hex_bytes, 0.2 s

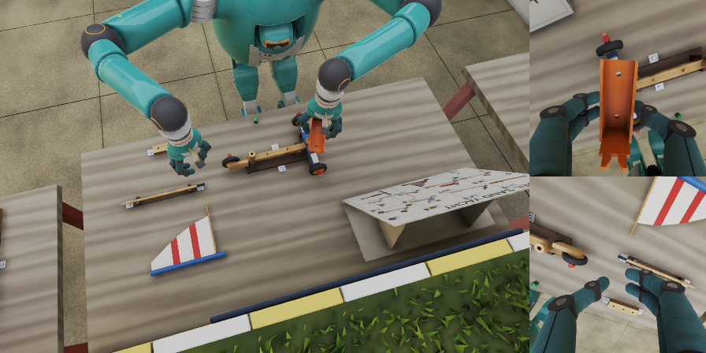R -195 759 362, 0 100 0, -76 0 -65, 21, tips 0 -20 146, 12 18 147, -12 18 147. L 150 774 473, -1 100 0, -99 -1 13, 40, tips 0 28 145, 12 -29 147, -12 -29 147. Base. Camera 1715, 0 92 39, 100 0 0

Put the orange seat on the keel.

800800800800800800D4580080080080080080080080080089A9B17F98037E8CC6CC3800800800800800800800800800800800800
